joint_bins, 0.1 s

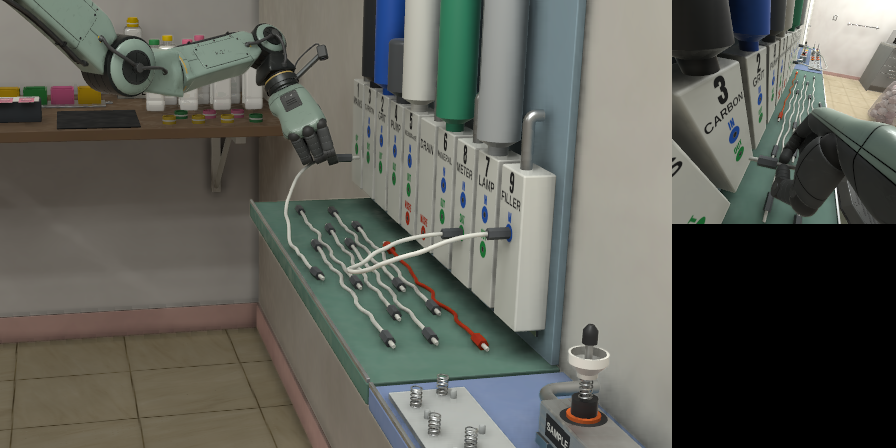R joints -32 42 55 -41 -100 134, 730 222 107, 45 2 -89, -13 -99 -8, 0, tips 22 39 128, 26 58 130, 8 54 76, -13 52 68. Torso joints 690. Camera 163 -1747 552, 27 93 -26, 96 -28 2

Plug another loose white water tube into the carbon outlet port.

128 129 125 128 128 130 0 128 128 128 128 128 128 128 128 128 128 128 128 128
